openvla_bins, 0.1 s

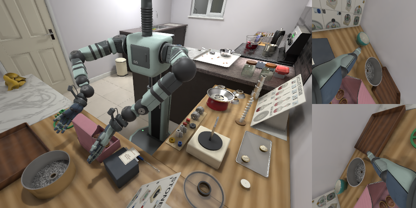R -418 92 665, 21 63 -74, -77 58 27, 23, tips 47 87 62, 22 118 85, 4 129 86, -15 122 82. L -285 146 586, -100 7 -1, -7 -96 26, 25, tips 47 -87 63, 22 -119 83, 4 -129 86, -15 -121 82. Base. Camera 651, 2 -81 -58

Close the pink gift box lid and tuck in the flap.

130 128 126 126 134 127 74 128 128 128 128 128 128 128 128 128 128 128 128 127 126 128 131 123 128 78 128 128 128 128 128 128 128 128 128 128 128 128 128 128 128
